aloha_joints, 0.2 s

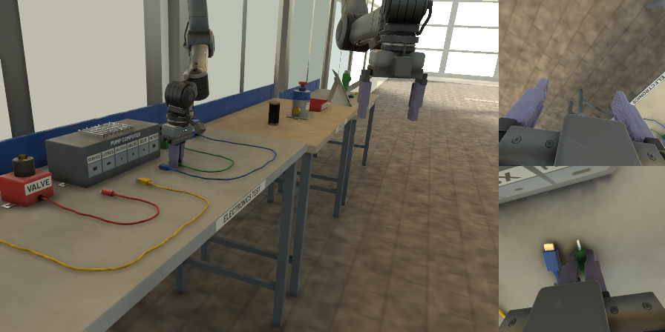R joints -21 -3 -3 95 32 -74 88, 267 -264 14, -4 -8 -100, -90 45 0, 13. L joints 33 -2 4 70 -16 -104 14, 607 231 257, 0 0 -100, 0 -100 0, 94. Torso joints 685. Base. Camera 1411 -63 404, -95 2 -32, 0 100 5
[0.579, -0.036, 0.065, 1.228, -0.279, -1.813, 0.236, 1.00, -0.368, -0.052, -0.060, 1.655, 0.560, -1.290, 1.532, 0.14, 0.685, 0.000, 0.000, 0.000]

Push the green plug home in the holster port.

[0.579, -0.036, 0.065, 1.228, -0.279, -1.813, 0.236, 1.00, -0.368, -0.052, -0.060, 1.655, 0.560, -1.291, 1.532, 0.00, 0.685, 0.000, 0.000, 0.000]
